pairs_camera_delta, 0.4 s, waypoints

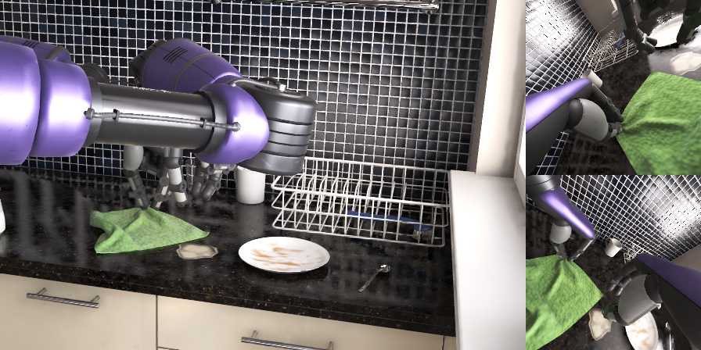R -160 37 1635, -4 96 28, 54 -21 81, 45, tips 26 47 218, 42 117 220, 11 117 219, -17 70 115, -37 68 105. L -289 65 1866, -4 96 28, -96 5 -29, 0, tips 27 -66 218, 42 -90 220, 11 -92 219, -18 -75 98, -39 -74 89. Camera 614, 4 -96 -27

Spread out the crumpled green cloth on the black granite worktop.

R: position x=-5 y=-6 z=+19 grip=-1 thumb thumb_x=+0 thumb_y=-1 thumb_z=+0 index index_x=+0 index_y=+0 index_z=+0 middle middle_x=+0 middle_y=+1 middle_z=+0 ring ring_x=+0 ring_y=+0 ring_z=+0 little little_x=+1 little_y=+0 little_z=+0 | L: position x=-30 y=-19 z=+26 rotation rx=+0.0 ry=+0.0 rz=-0.1 thumb thumb_x=+2 thumb_y=-25 thumb_z=-9 index index_x=-4 index_y=+13 index_z=-5 middle middle_x=-1 middle_y=+10 middle_z=-5 ring ring_x=+0 ring_y=-1 ring_z=+0 little little_x=+1 little_y=+0 little_z=+0
